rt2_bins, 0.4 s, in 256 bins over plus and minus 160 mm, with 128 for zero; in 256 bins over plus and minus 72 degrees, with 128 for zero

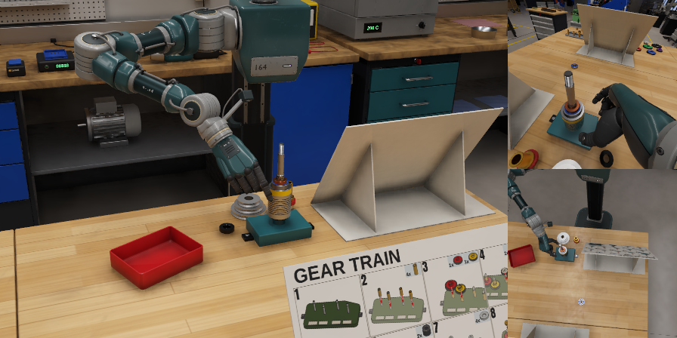R 546 -121 983, -6 49 -87, 99 12 1, 45, tips 15 6 124, 15 88 125, 6 44 74, -10 40 66, -22 39 60. Base. Camera 1737 -421 1583, -89 21 -41, 22 97 1

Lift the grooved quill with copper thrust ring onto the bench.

0 126 150 123 128 128 128 135 128 128 128 128 128 128 128 128 128 128 128 128 128 128 128 128 128 128
